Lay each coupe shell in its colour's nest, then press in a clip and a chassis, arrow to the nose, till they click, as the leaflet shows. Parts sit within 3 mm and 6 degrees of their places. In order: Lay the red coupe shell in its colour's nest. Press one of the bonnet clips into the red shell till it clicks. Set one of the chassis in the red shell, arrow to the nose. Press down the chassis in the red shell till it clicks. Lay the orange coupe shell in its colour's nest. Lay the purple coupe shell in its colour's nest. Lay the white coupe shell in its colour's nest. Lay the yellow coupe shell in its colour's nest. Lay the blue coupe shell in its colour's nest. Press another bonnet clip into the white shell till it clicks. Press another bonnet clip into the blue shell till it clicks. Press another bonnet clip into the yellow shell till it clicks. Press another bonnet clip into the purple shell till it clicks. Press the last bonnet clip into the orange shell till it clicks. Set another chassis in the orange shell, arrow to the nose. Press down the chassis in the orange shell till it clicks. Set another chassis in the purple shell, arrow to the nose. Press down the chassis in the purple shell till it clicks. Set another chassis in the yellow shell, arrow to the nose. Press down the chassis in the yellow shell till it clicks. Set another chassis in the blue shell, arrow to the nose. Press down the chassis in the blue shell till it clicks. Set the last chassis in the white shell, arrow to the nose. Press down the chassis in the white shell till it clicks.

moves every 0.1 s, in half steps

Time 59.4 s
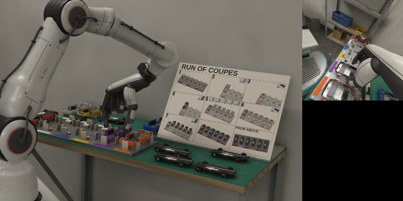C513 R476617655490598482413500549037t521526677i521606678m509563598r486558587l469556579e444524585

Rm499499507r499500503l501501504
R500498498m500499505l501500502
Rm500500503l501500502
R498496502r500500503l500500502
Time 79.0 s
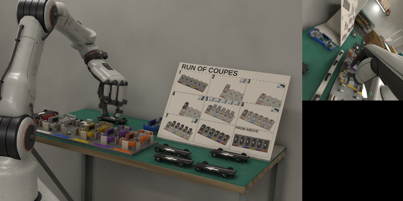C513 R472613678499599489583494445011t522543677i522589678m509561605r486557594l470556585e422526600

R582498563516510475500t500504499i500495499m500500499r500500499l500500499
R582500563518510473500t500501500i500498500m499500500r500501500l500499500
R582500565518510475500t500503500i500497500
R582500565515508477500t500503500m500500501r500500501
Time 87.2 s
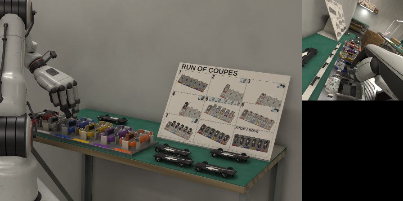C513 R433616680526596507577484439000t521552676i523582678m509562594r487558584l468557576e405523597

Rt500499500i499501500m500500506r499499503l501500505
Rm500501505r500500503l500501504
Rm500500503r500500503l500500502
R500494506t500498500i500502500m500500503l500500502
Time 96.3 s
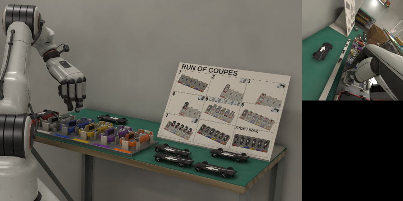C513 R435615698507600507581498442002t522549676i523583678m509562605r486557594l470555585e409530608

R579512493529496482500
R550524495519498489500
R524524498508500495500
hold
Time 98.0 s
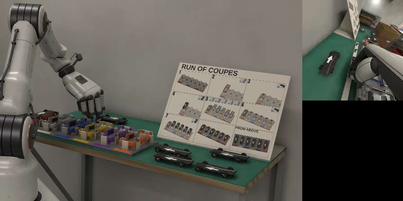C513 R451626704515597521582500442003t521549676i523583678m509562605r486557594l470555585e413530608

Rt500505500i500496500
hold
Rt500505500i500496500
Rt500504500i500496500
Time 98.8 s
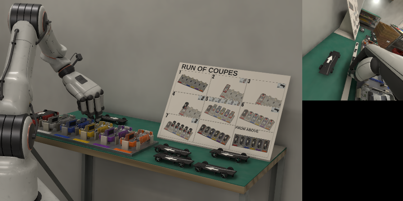C513 R451626704515597521582500442000t521553676i523579678m509562602r486557591l470556582e413530608

Ri501492497m500500495r500500496l501501496
Rm500500495r500500496l501501496
R500486498r500500496
R500468498m500500496r500501496l500501497
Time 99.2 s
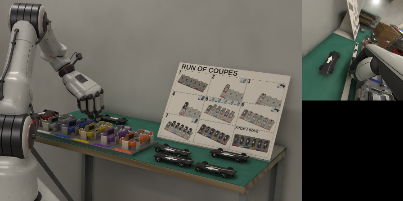C513 R451624704515597521582500442000t521553677i523579678m509562597r486557586l470557577e413530608

R493452482m500500496r499501496l500501497
R481444453
R472454430500502500500m500500496r499501497l500501497
R467476418500504498500
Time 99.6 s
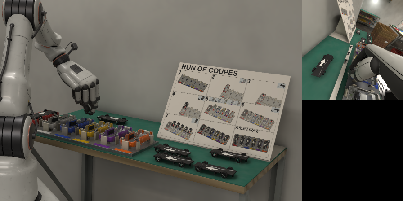C513 R447614694515596522581500442000t521553677i523579678m509562592r486558582l469558574e412524598

R471498424m500501497r500502498l500501498
R478506442
R490508467m500502498r500502498
hold
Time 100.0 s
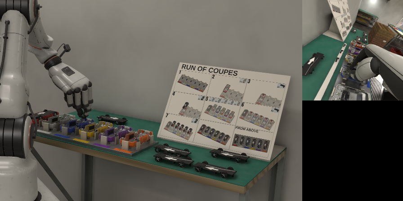C513 R443615683516596522581500441000t521553677i523579678m509564589r486560580l469559572e410519588

R500500496
hold
R500500498
hold
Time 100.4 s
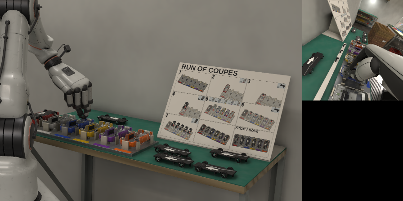C513 R443615683516596521581500441000t521553677i523579678m509565589r486560579l469559572e410519588

hold
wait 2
R502510500
R506518500502502502500
R506522500
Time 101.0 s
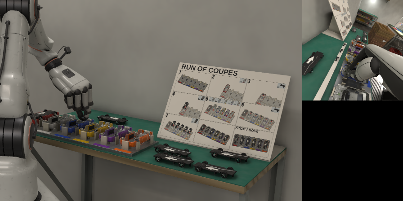C513 R443617684516596521580500441000t521553677i523579678m509565589r486560579l469559572e411520589

R504518498
R500516498
R500510498
R500504498
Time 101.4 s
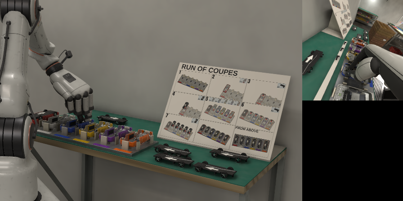C513 R444621684515596522580501440000t521553677i523579678m509565589r486560579l469559572e411520590

hold
hold
R500504498
R500508498
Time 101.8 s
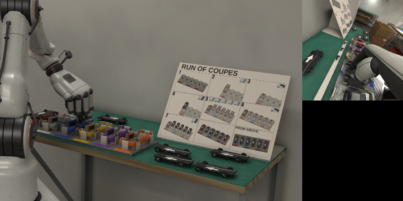C513 R444621684515596522580501440000t521553677i523579678m509565589r486560579l469559572e411520591

R502512500490500505500
R504514502479500513500
R504518504475500516500
R504522502475500516500
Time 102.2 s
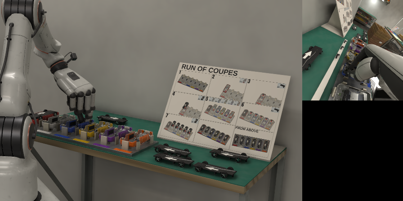C513 R444622684508599508581499441000t522553677i523579678m509565589r486560579l469559572e412523596

R502524500
R500520496494500504500
R500512496498500502500
R500502498
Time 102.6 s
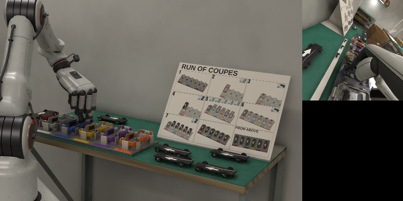C513 R444622685505600503581498441000t522553676i523580678m509565589r486560579l469559572e412525600

R502500498
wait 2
R500500498
Rt500506498i501494498m500500503r500499502l501499502
Rt500502499i500499499m500498510r500498509l501497508
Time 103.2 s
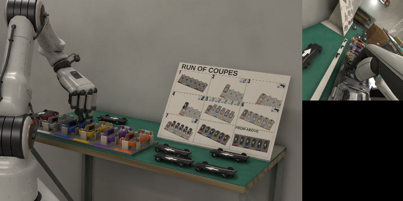C513 R444622685505600503581498441000t522553676i523580678m509564590r486560580l469559572e413525600

R504498502t500498500i500502500m500499510r500498508l501498507
R506498506i499502500m500498511l501498509
R505494508i499502501m500499507r500500503
R506488506t500498500m500499505r500500503
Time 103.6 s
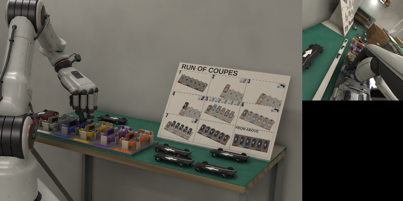C513 R445621686505600503580498441000t522551676i522582678m509562603r486558589l470556583e413526601

R504472504t500499500r500500503l500500502
R502460502r500500503
R502468500
R502488498r500499502
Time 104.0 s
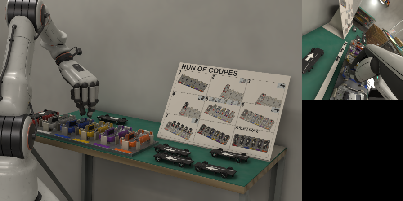C513 R446615687505600503581498441000t521550676i522583679m509561605r486558592l470555585e413525600

hold
hold
R520496501t500498500i500502499
R544494505504498498500
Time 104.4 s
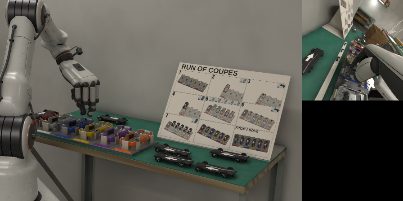C513 R447615687505600503581498441001t521550676i522582678m509562605r486557594l470555585e413525600

R568498504519488491500
R576504501533480482500
R558514498529484486500
R530524500514492493500
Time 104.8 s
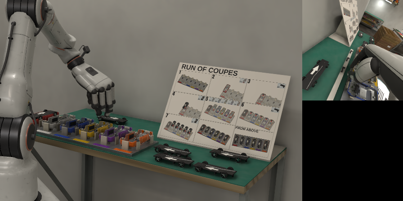C513 R462616689511597521586501450003t521549676i522584678m509562605r486557594l470555585e416521591

R512522501
R504508498
hold
hold
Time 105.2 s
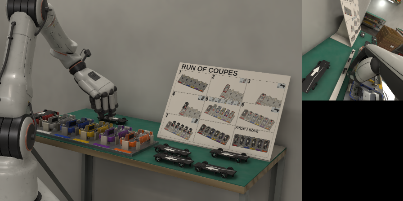C513 R464619690513597522587500450003t521548676i522584678m509562605r486557594l470555585e416521591

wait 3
R500498498
hold
hold
R509508513
R516518527
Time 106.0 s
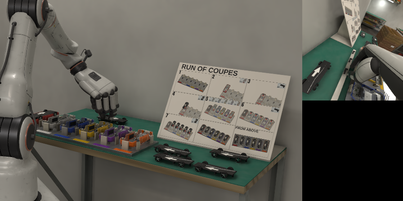C513 R465620692513597522587500450003t521548676i522584678m509562605r486557594l470555585e416521593

R516524527500502500500
R513522517
R506516506
R502510500
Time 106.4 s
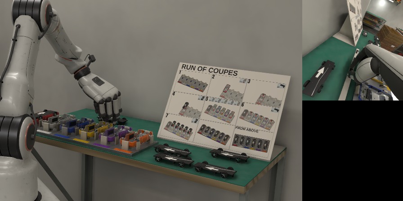C513 R467625695513597522586500449003t521548676i522584678m509562605r486557594l470555585e418524599

R500504498502500498500
hold
hold
hold
Rt500502500i500499500
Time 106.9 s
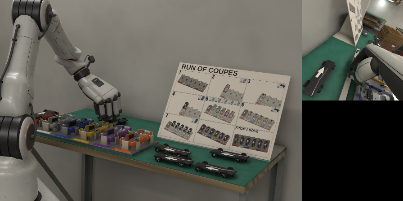C513 R467626695514596523586500449003t521549676i522584678m509562605r486557594l470555585e418524599

Rt500505500i500497500
hold
Rt500504500i500497500
Rt500504500i501497500
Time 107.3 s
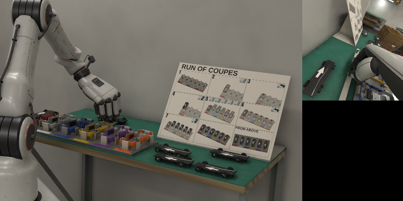C513 R467626695514596523586500449000t522553677i523581678m509562605r486557594l470555585e418524599

Ri501496500
Rt500501499i500499499
Rt500504498i500495498m500500498r500500498l500500498
Rt501508497i501492497m500499495r500500496l501500496
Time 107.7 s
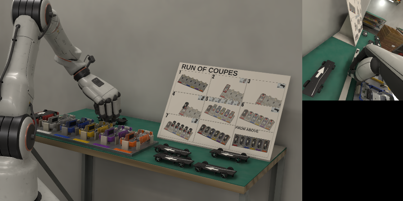C513 R467626695514596523586500449000t521553676i523580678m509562604r486557592l470556584e418524599

Rt501509497r500500496l501501496
Rm500500495r500500496l501501496
Rm500500495r500500496l501501496
R500494498r500500496
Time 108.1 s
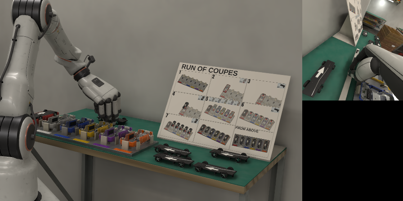C513 R467626695514596523586500449000t521553676i523580678m509561598r486557587l470557578e418524599

R498478496m500500496r500501496l500501497
R497458490m500500496r499501496l500501497
R490446463500506500500
R484448435500510500500m500500496r499501497l500501497
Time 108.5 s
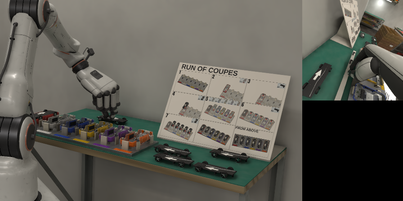C513 R466617690514596522585500447000t521554676i523580678m509561593r486558583l470558575e417522594

R479466417500512500500
R477490412500512500500m500501497r500502498l500501498
R482504431500508500500
R489508453m500502498r500502499
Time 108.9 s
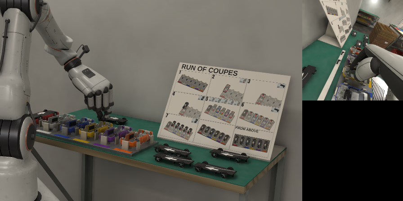C513 R462614675516596523581501442000t521554676i523580678m509563590r486559580l469559573e415516580

R496506476
hold
hold
hold
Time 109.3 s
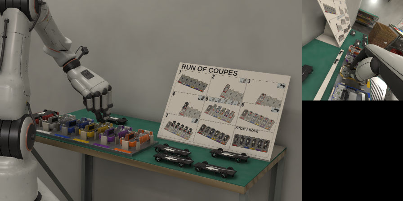C513 R461615673516596522581500442000t521554676i523580678m509564589r486560580l469559573e415516578

R502508500498502500500
R504518502
R506522502
R504518500500502500500
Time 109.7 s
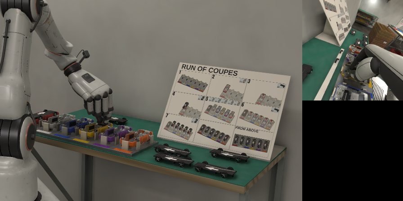C513 R462619673516596521581500441000t521554676i523580678m509564589r486560580l469559573e415517581

R502514498
R500510498500500500500
R500506498
hold
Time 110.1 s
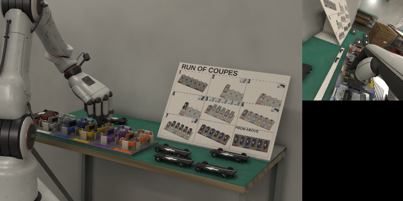C513 R462621674516596521580499440000t521553676i523580678m509564589r486560580l469559573e415517582

hold
hold
R500502498
R500508498498500500500
R500510500490500505500
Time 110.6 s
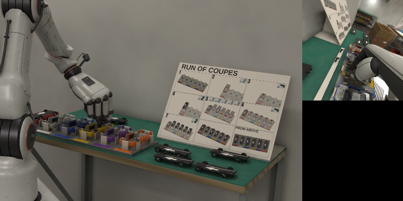C513 R462621674516597520580499441000t522554676i523580678m509564589r486560580l469559573e415517583

R502512502481500513500
R504516502477500517500
R502520502477500515500
R500522500485500509500
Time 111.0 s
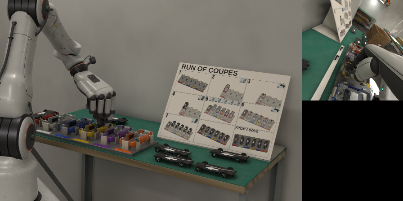C513 R462622674507600504581497441000t522554676i523581678m509564589r486560580l469559573e417520591

R500518496494500504500
R500508496
R500500498
R500498498
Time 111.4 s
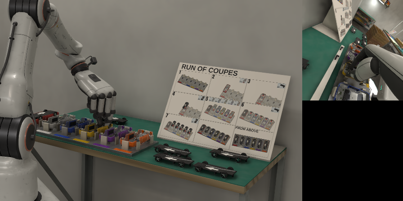C513 R463622674506600503581497441000t522554676i523581678m509564589r486560580l469559573e417521592

R500498498
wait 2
Rt500507498i501492497m500500501
Rt500503499i500496498m500500503r500498503l501498505
R502498500t500498500i499500500m499499508r500497509l501497510
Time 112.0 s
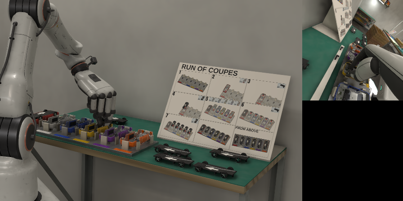C513 R463622674506600503581497441000t522554676i523581678m510564590r486560581l469558574e417521592

R504496504t500497501i500502501m499498509r500497512l501498507
R505494508t500496501
R506492506i500501500m500500503r500501504l500500502
R506480504t500499500m500500503r500501502l501499503
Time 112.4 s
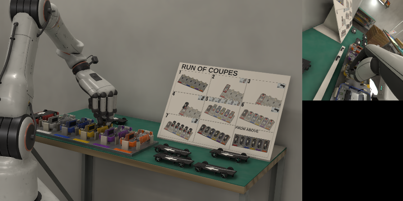C513 R463621676506600503581497441001t521550677i523583679m509562599r486557592l469556581e418522593

R504462504m500500503l500500502
R502462502m500500503l501500502
Rm500500503l500500501
R500496498m500500503
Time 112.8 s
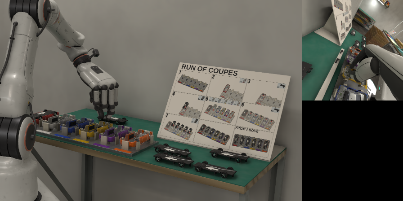C513 R464615677506600503581497441001t522550677i523583678m509562603r486558594l470556584e418521592

Rm500500503
hold
R510498501t500499500i500502500
R528496506
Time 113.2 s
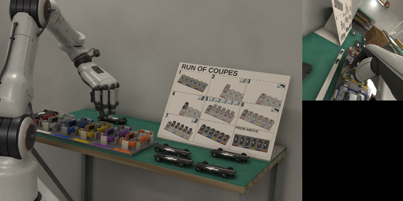C513 R466615677506600503581497441002t521550677i523583678m509562606r486558594l469556584e418521592

R548498509510500495500t500499500
R563502510529498484500
R556512508533496482500
R532524504521496491500
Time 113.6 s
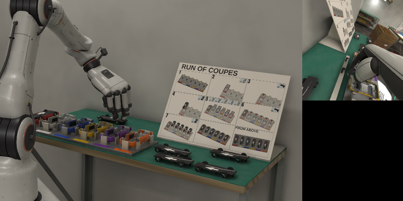C513 R478617680514597519582500442003t521549677i523584678m509562606r486558594l469556584e420520588

R512522501
R504510498502500498500
R500500498
hold
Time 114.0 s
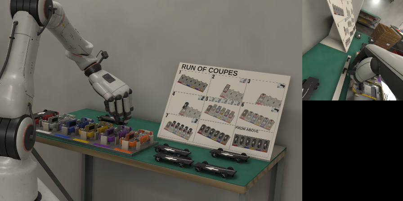C513 R479619681515597521582500443003t521549677i523584678m509562606r486558594l469556584e420519588

hold
R511508513
R520520525500502498500
R518524525
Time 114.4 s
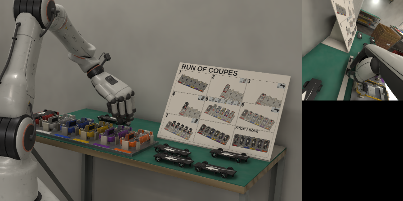C513 R481622685515597520581499442003t521549677i523584678m509562606r486558594l469556584e421521592

R511520517
R506514506502500500500
R502512500
hold
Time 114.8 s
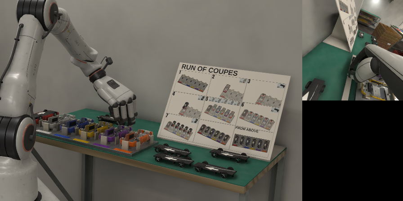C513 R482626686515597521581500442003t521549677i523584678m509562606r486558594l469556584e422523596

hold
hold
Rt500506500i500495500
hold
Ri500495500
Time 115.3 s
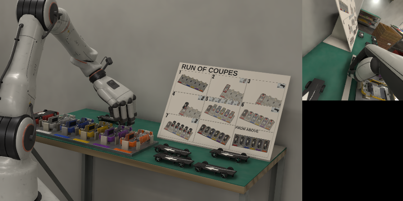C513 R482626686515597521581500442000t521553677i523581678m509562606r486558594l469556584e422523596

Rt500505500i501495500
Rt500503499i500497499m500500499
Rt500506497i501493497m500500496r500500497l501500498
Rt501509496i502491496m500499495r500500496l501501496
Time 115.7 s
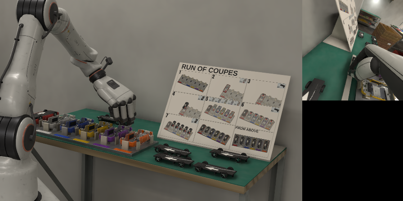C513 R482625686515597521581500442000t521554677i523580678m509562604r486558593l470556584e422523596

Rm500500495r500500496
Ri501491497m500500495r500500496l501501496
Rm500500496r500500496l501501497
R498488496m500500496r500500496l500501497
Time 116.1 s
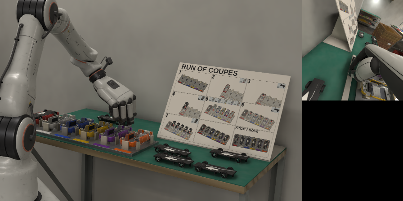C513 R482626686515597521581500442000t521553677i523580678m509562598r486557587l470557579e422523596

R498468496m500500496r500501496l500501497
R497450478
R494444443502502500500m500500496r499501496l500501497
R491456417
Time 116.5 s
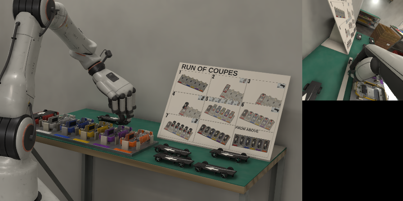C513 R482617681515596521581500441000t521553677i523580678m509562594r486558583l470558575e421519588

R490478405m500501496r499501497l500501497
R491498415
R494506437m500501497r500502498
R496506466
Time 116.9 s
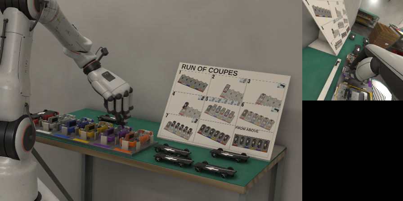C513 R480615664516596523581501441000t521553677i523580678m509564590r486559580l469559572e417514572

R499502486
hold
R500500498
hold
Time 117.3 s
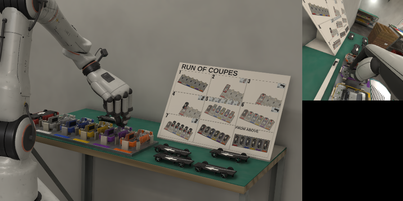C513 R480615662516596522581500441000t521553677i523580678m509564589r486560580l469559572e417514571

hold
R502508500500500498500
R504518500
R504522500
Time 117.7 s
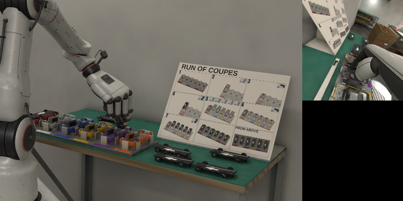C513 R480617663516596521581499441000t521553677i523580678m509564589r486560580l469559572e417515573

R502518500
R500514500
R500510498
hold
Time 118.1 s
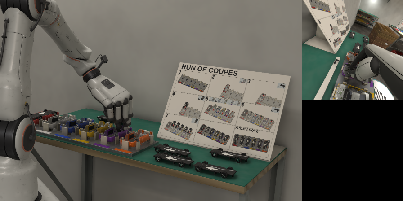C513 R480621663516596522581499441000t521553676i523580678m509564589r486560580l469559572e418515575

R500500498
hold
hold
R500504498
